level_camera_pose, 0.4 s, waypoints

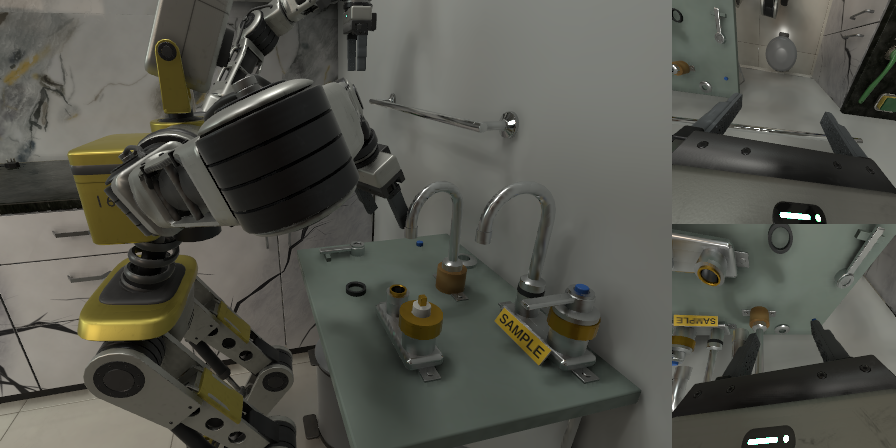R 85 227 586, 40 87 30, -58 0 81, 72. L 50 -8 984, 0 100 0, -15 0 99, 110. Base. Camera 379, 0 39 92, 100 1 0
R521557397540587530442500581072 L512498496500600500485500599110 B500500500

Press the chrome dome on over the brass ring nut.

R522557394539587530439500579072
